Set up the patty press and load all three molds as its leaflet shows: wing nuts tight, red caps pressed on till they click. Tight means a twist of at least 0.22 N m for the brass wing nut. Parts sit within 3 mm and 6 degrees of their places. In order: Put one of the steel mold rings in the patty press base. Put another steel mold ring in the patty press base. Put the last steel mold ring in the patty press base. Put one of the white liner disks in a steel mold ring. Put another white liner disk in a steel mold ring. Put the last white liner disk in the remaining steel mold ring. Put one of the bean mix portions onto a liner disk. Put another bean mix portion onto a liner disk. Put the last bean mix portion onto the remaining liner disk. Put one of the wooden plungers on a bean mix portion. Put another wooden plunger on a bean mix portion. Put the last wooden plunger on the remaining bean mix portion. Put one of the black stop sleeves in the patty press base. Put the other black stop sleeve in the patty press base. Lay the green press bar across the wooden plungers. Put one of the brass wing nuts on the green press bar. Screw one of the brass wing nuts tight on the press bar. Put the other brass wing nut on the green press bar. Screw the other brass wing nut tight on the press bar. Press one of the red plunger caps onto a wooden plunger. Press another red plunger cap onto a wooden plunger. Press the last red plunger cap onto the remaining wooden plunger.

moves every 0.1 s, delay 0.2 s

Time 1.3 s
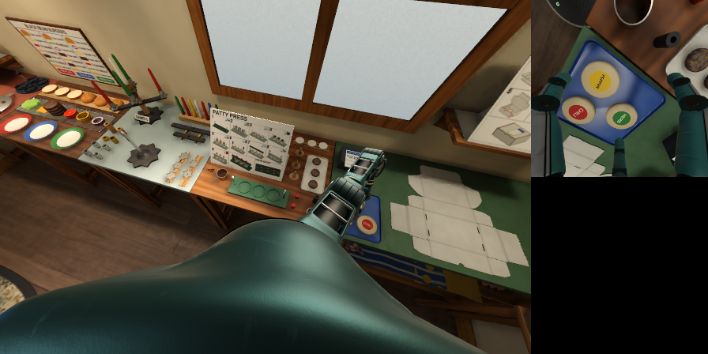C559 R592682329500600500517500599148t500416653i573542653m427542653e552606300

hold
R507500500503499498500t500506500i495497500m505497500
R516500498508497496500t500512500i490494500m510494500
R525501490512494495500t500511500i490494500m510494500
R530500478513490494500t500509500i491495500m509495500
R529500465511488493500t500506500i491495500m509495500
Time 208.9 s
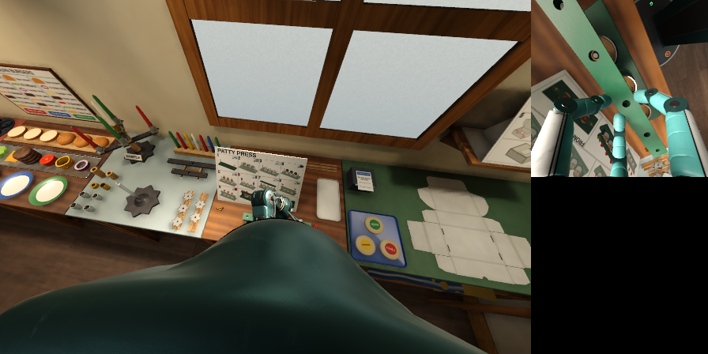C559 R514691313497600494406495466034t500478649i529516653m482510649e503645245

Rm504498498
hold
R500500500i485491494
R500505500
R500511500
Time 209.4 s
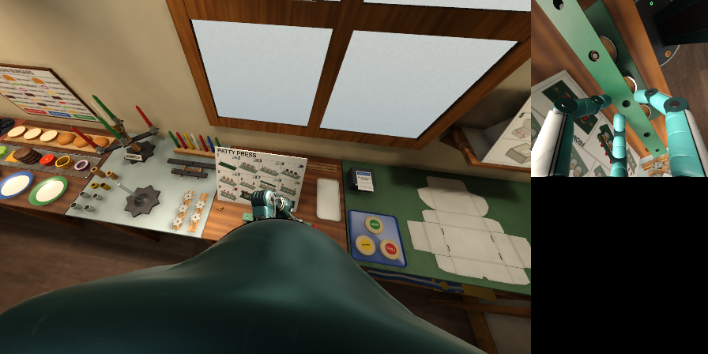C559 R514692313497600494406495466034t500478649i529516653m482510649e503645245

R500512500
R500509500
hold
hold
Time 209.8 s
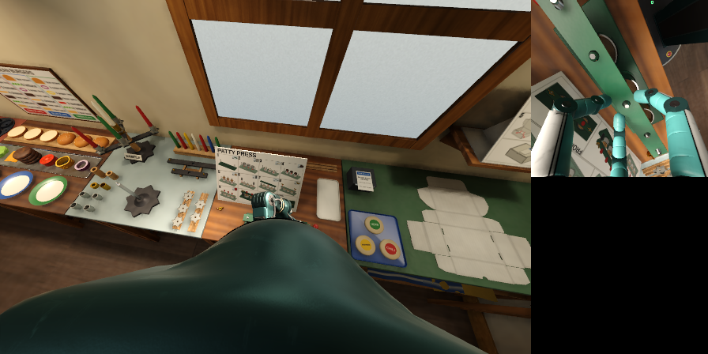C559 R514696313497600494406495466034t500478649i529516653m482510649e503645245

R500499500
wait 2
R500500500
Rt500496501i491495496m498501500
Rt500488503i500500499m489506503
Rt500483503i506503500m484509503
Rt500485502i507504500m484509503
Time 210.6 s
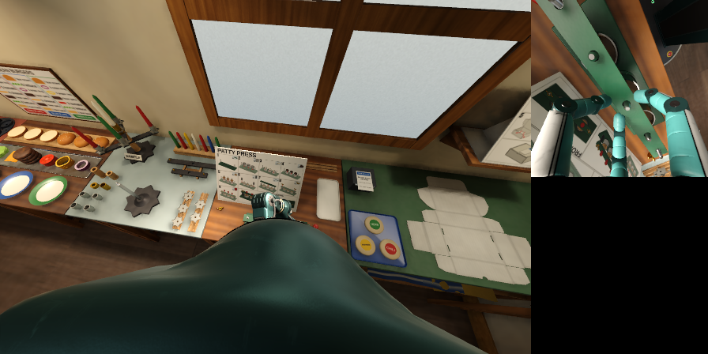C559 R514697313497600494406495466035t500478649i529517652m482511649e503645245

Rt500492501m491505501
hold
Ri501500500
hold
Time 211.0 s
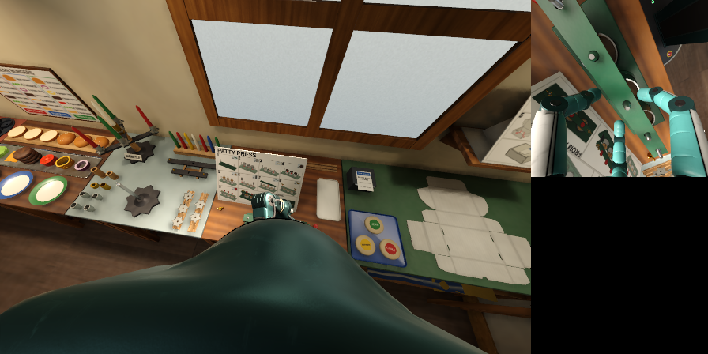C559 R514697313497600494406495466065t500459653i535520652m465520652e503645245

hold
R499487500t500504500i497499500m503498500
R496476501500499500500t500509500i493496500m508496500
R481477506501497500500t500512500i490494500m510494500
R465484511501495500500t500508500i490494500m510494500
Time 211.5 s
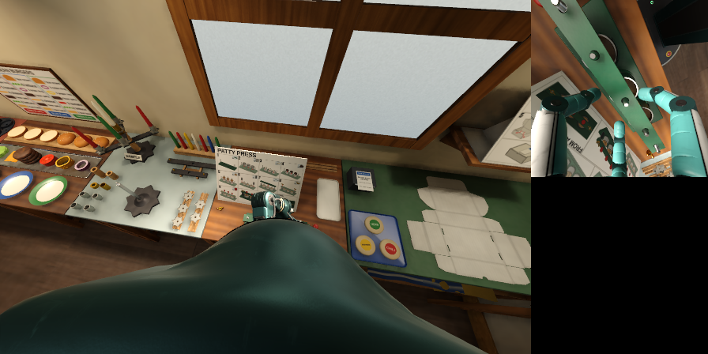C559 R513691313497600495406495466059t500463653i533519652m468519652e503645246

R456489514500494499500t500505500i496498500m504497500
R452493514500494500500t500503500i496498500m503498500
R451496515501493500500t500506498i495497498m505497498
R452498515501493500500t500501500i498499500m501499500
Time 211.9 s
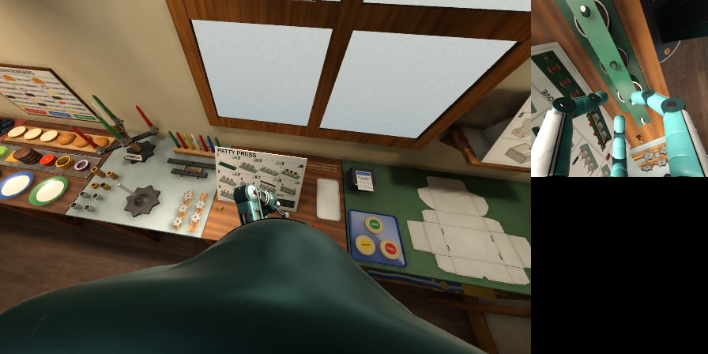C559 R498686318499600495409497459040t500472653i525514652m476514653e502645251

R454501514501494501500
R454507514501494501500
R456516513501494501500
R458522513501494500500
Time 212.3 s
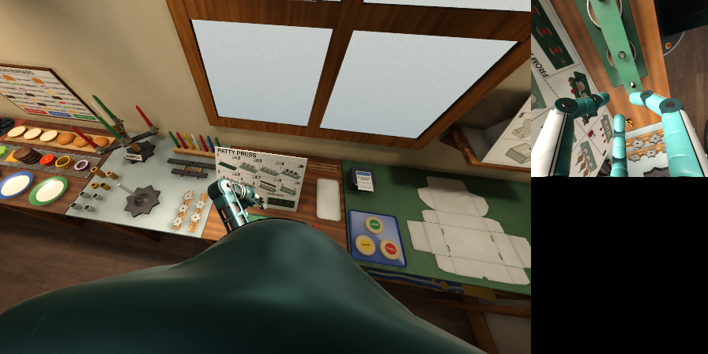C559 R477686324499600497413498450036t500474652i523513652m478513652e496644261

R459525513502494500500
R460526512502494501500
R462526512501495501500
R464525511501495501500
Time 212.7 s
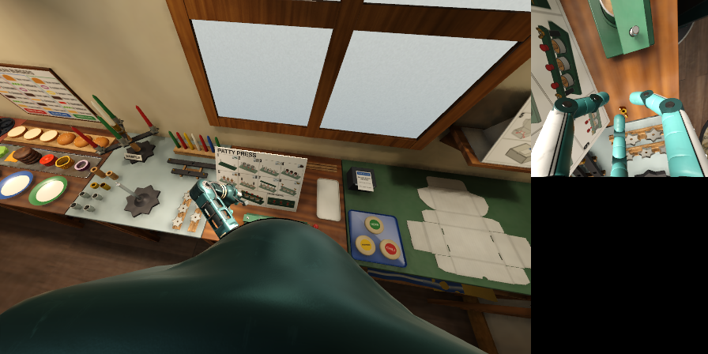C559 R458696330500600499419499442036t500474653i523513652m477513652e487641268

R470521509501496501500
R478515507501497500500
R489508504
R497502501
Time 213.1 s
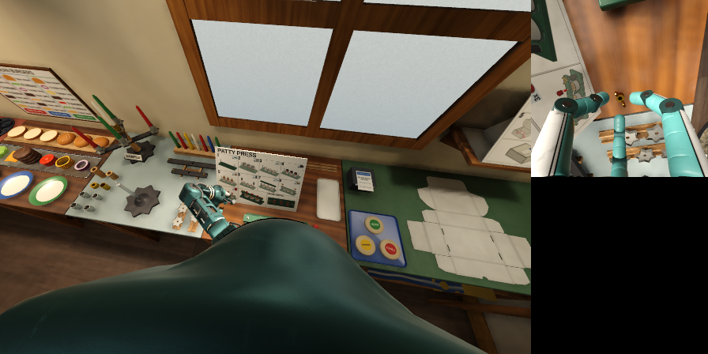C559 R444706334500600499423500437036t500474653i523513652m477513652e476635276

hold
hold
hold
hold
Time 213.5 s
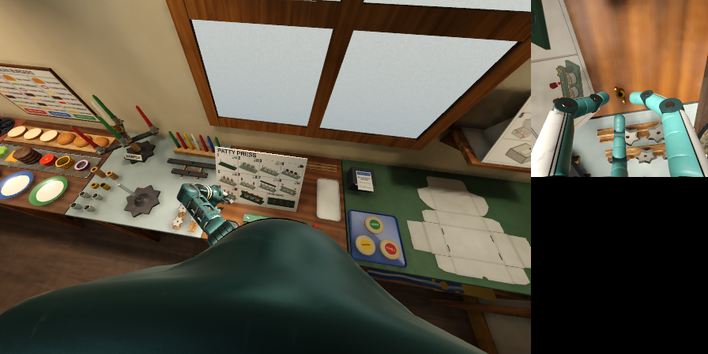C559 R442708335500600500423500436036t500474653i523513652m477513652e473633278

R501506499
R503511497500499500500
R502513498
R501514499
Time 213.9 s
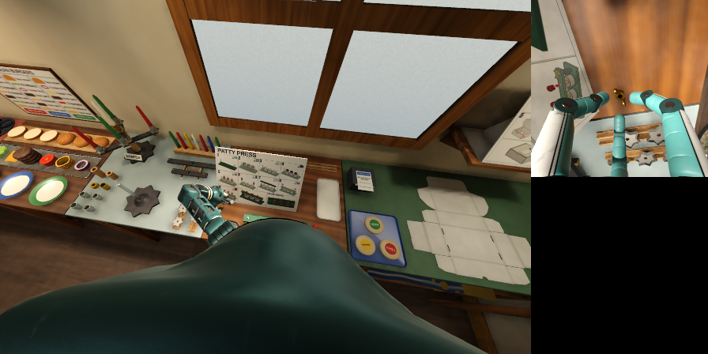C559 R442709335500600500423500436036t500474653i523513652m477513652e473633278

R500513501
R500510500
R500505500
hold
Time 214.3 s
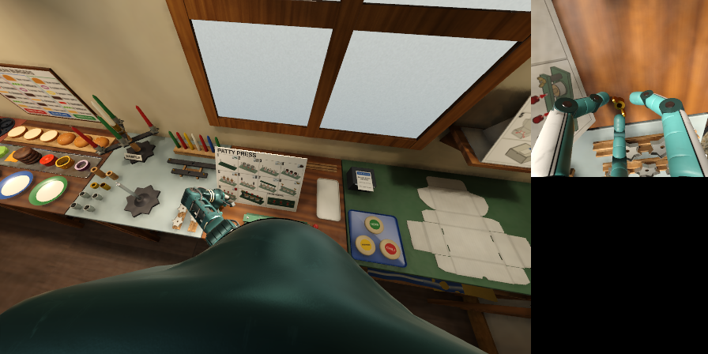C559 R443716334500600500424500435036t500474653i523513652m477513652e472632280

hold
Rt500503500i498499500m502499500
Rt500509500i493496500m507496500
Rt500512500i490494500m510494500
Rt500506500i495497500m505497500
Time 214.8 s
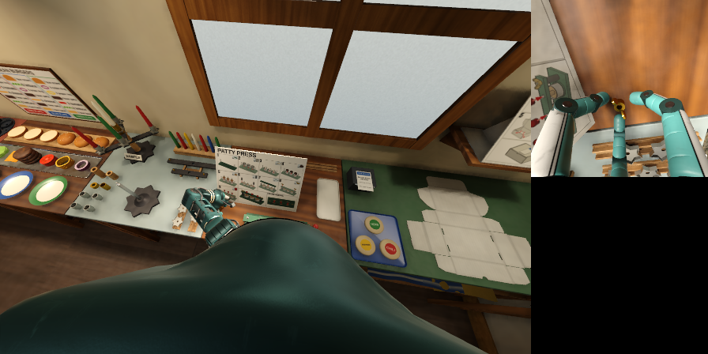C559 R443716334500600500424500435034t500475653i522513652m478513652e471632280

Rt500504498i495497498m506497498
Rt500507497i491495496m509495496
Rm509495496
hold
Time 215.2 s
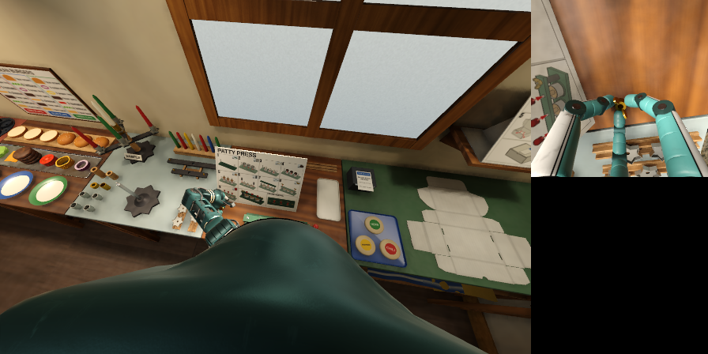C559 R443716334500600500424500435016t500484652i515508652m486508652e472632280

R501498500i492495496
R507488499500501500500
R515478496500503500500
R526471492500504500500
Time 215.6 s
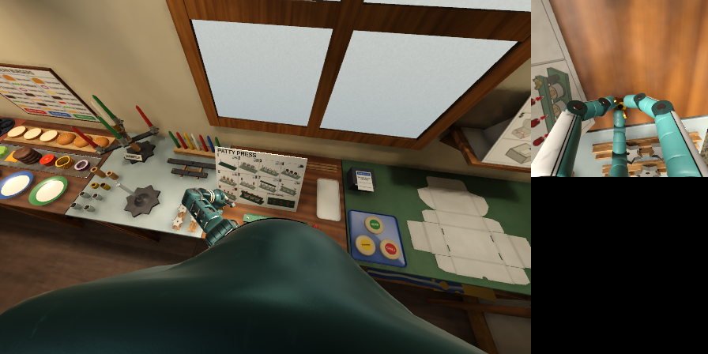C559 R443715334500600500424500435013t500487651i514508652m487507652e474633278

R536468489500506500500
R541467488500507500500
R541467488500507500500
R541468488499507500500
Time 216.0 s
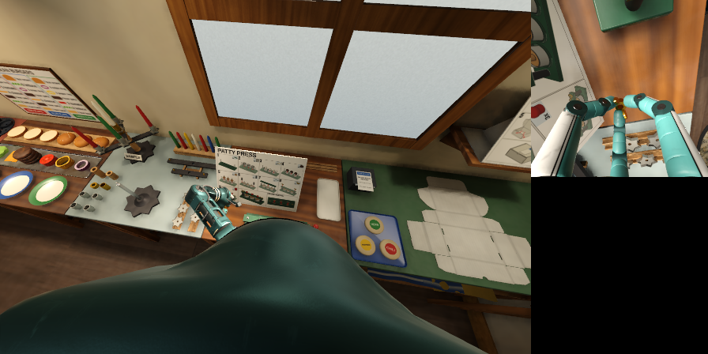C559 R456702331500600501419500441013t500487651i514508652m487507652e486640269

R542469488499507499500
R545475487500507499500
R548482486500508499500
R550490486499509499500m507497497
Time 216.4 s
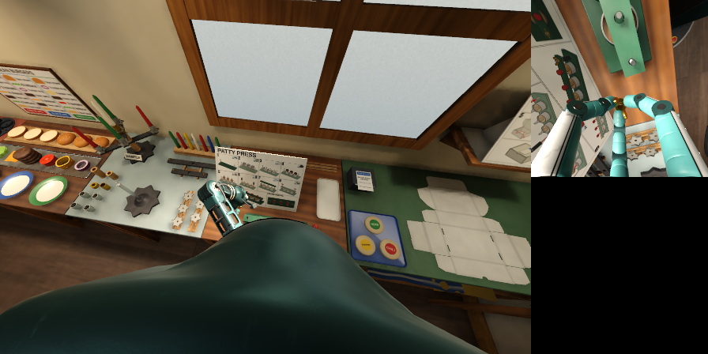C559 R471689326499600500414500449013t500487651i514508652m487507652e493643263

R551496486499509500500m507498497
R552498485500508500500m507498497
R551499485500508499500i491495495m507498497
R551500485500509499500m507498497
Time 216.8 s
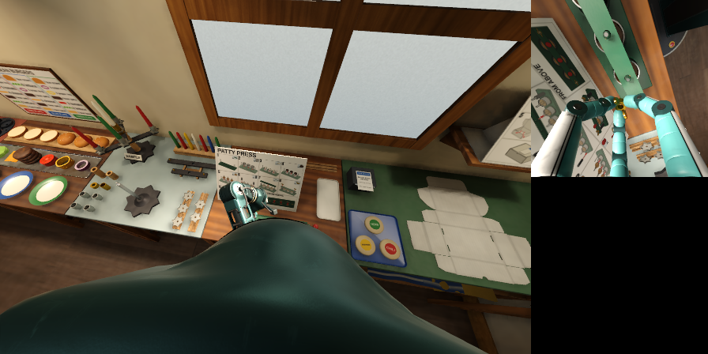C559 R493684320499600500408499460013t500487651i514508652m487507652e501645254

R552500486500509499500m507498497
R552500486500509499500i492496496m507498497
R551501486500508499500m507498497
R550502486500508498500i492496496m507498497
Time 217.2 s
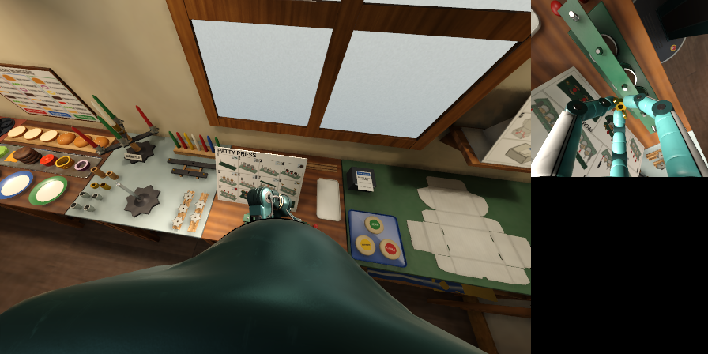C559 R516684313499600500404499473013t500487651i514508652m487507652e503645245

R549501487500508498500i491496496m507498497
R540501489500507499500m507498497
R530501492500505499500m507498497
R516501496m507498497
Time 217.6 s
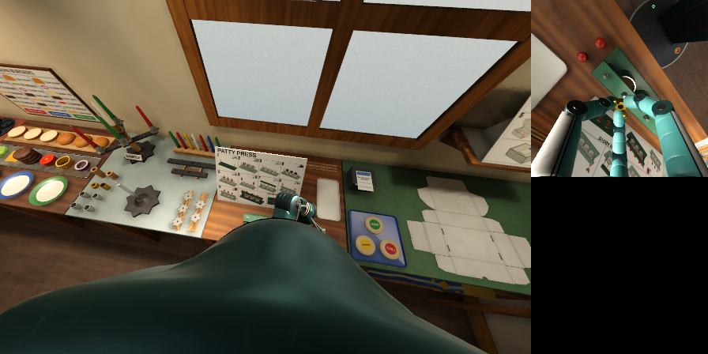C559 R540684306499600500401499486013t500487651i514508652m487507652e502645244

R505500499500501499500m507498497
Rm507498497
R500500500500500499500m507499497
R500500500m507499497
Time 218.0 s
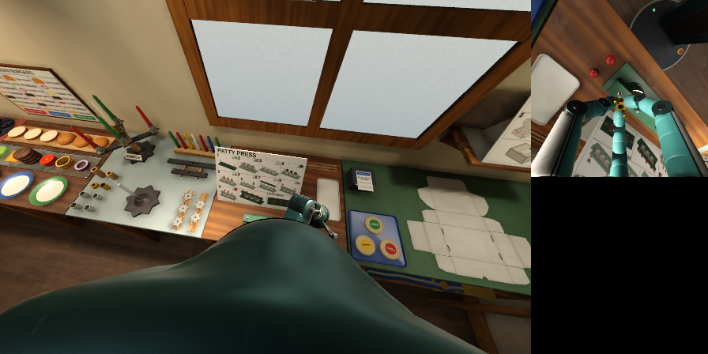C559 R546685305499600500401499490013t500487651i514508652m487507652e502645245

Rm507499497
Ri491496495m507499497
Ri491496495m507499497
Ri491496495m507499497
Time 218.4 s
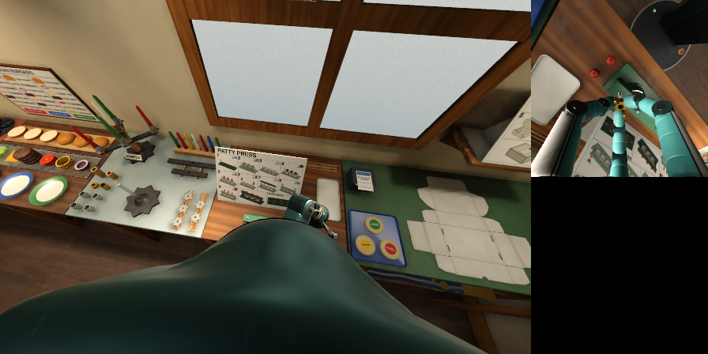C559 R546685305500600500401500490013t500487651i514508652m487507652e502645245

Ri491496496m508499497
R500501500t500503498i491496496m508499497
R500505501i491496496m508499497
R500511501i491496496m507499497
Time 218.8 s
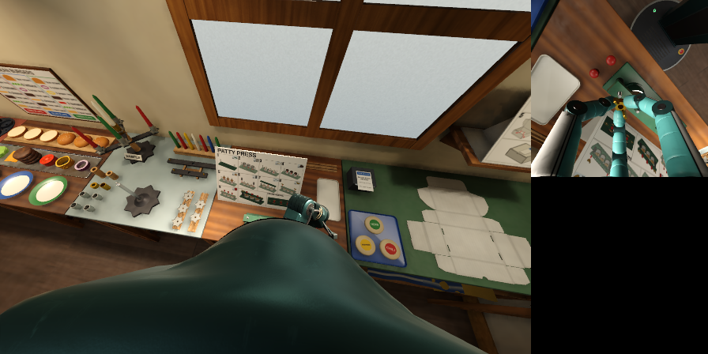C559 R546685305500600500401500490013t500487651i514508652m487507652e502645245

R500512500i491496496m507499497
R501511500i491496496m507499497
R501509500i491496496m507499497
R500507500i491496495m507499497
